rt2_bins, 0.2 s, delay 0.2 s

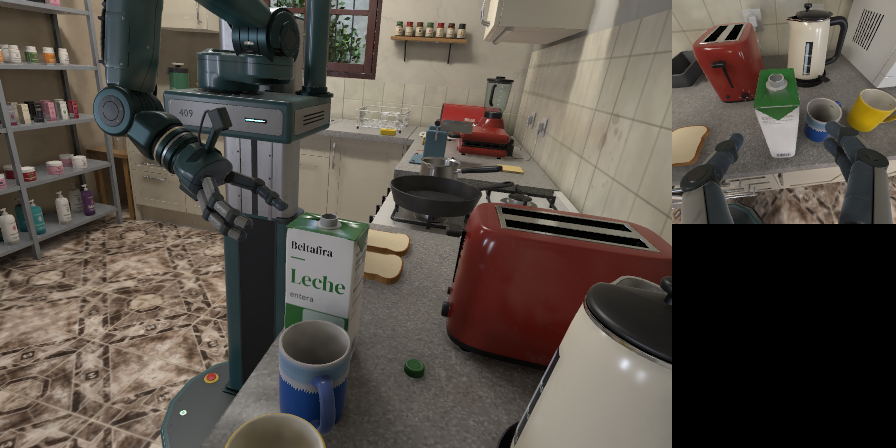R 426 257 192, 6 88 -47, 100 -7 0, 81, tips 0 -48 122, 10 47 123, -10 47 123. Camera 865 476 376, -90 -24 -37, -28 96 6

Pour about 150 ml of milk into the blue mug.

0 127 131 127 128 128 129 69 128 131 128 128 127 128 128 127 128
